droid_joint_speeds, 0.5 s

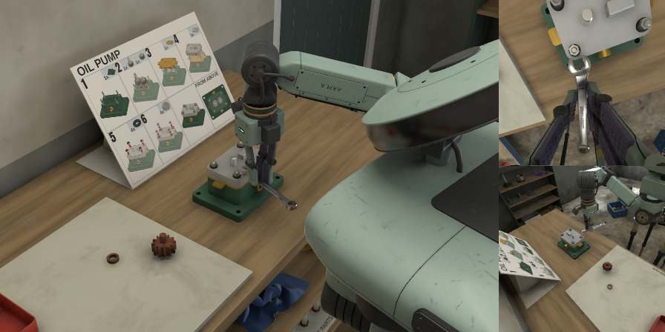R joints 80 112 -62 116 -57 103 52, 578 -91 124, -1 0 -100, -12 -99 0, 14. Torso joints 581. Base. Camera -154 598 848, 61 -55 -57, -67 -75 1

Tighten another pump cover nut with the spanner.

[0.00, -0.05, -0.04, 0.06, -0.05, -0.04, 0.03, 1.00, 0.002, 0.000, 0.000, 0.000]
